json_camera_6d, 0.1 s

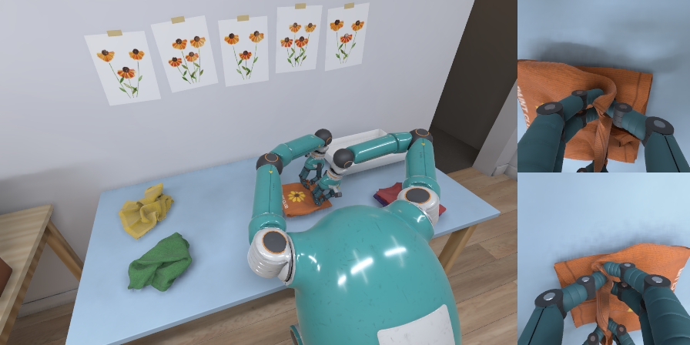R 255 118 1136, -21 72 66, -94 3 -34, 0, tips 0 -5 142, 12 7 144, -12 4 143. L 223 53 1228, -16 83 54, 94 -4 33, 0, tips 0 7 142, 12 -8 145, -12 -9 145. Base. Camera 843, -6 -80 -60
{"right": {"position": [0.255, 0.118, 1.136], "rotation": [0.270, 0.692, -0.670, -0.939, 0.034, -0.342], "gripper": 0.000, "thumb": [0.000, -0.005, 0.142], "index": [0.012, 0.007, 0.144], "middle": [-0.012, 0.004, 0.143]}, "left": {"position": [0.223, 0.053, 1.228], "rotation": [-0.293, -0.560, 0.775, 0.943, -0.036, 0.330], "gripper": 0.000, "thumb": [0.000, 0.007, 0.142], "index": [0.012, -0.008, 0.145], "middle": [-0.012, -0.009, 0.145]}, "base": [0.000, 0.000, 0.000]}

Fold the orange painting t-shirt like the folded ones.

{"right": {"position": [0.264, 0.115, 1.150], "rotation": [0.267, 0.689, -0.674, -0.936, 0.019, -0.351], "gripper": 0.000, "thumb": [0.000, 0.018, 0.126], "index": [0.012, -0.013, 0.134], "middle": [-0.012, -0.013, 0.134]}, "left": {"position": [0.232, 0.051, 1.243], "rotation": [-0.293, -0.564, 0.772, 0.941, -0.025, 0.339], "gripper": 0.000, "thumb": [0.000, -0.018, 0.126], "index": [0.012, 0.014, 0.133], "middle": [-0.012, 0.012, 0.134]}, "base": [0.000, 0.000, 0.000]}
